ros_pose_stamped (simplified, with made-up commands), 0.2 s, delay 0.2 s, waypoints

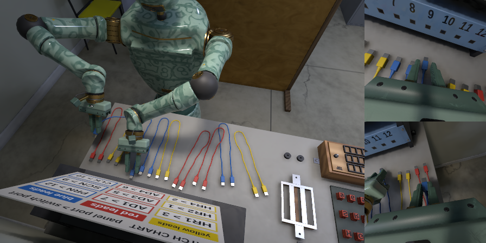R 537 -182 93, 57 -1 -82, -4 -100 -1, 14. L 641 -4 24, 76 7 -64, 9 -100 -1, 27. Base. Camera 905 270 805, -55 -14 -82, -22 97 -2
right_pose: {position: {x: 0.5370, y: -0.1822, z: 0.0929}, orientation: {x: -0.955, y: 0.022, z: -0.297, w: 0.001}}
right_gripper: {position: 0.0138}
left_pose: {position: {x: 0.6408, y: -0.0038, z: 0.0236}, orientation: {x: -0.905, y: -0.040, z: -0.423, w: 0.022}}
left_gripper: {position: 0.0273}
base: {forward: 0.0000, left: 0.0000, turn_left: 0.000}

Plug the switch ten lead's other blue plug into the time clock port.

right_pose: {position: {x: 0.5373, y: -0.1816, z: 0.0932}, orientation: {x: -0.955, y: 0.022, z: -0.297, w: 0.001}}
right_gripper: {position: 0.0000}
left_pose: {position: {x: 0.6480, y: -0.0028, z: 0.0144}, orientation: {x: -0.906, y: -0.037, z: -0.421, w: 0.021}}
base: {forward: -0.0001, left: 0.0000, turn_left: -0.001}
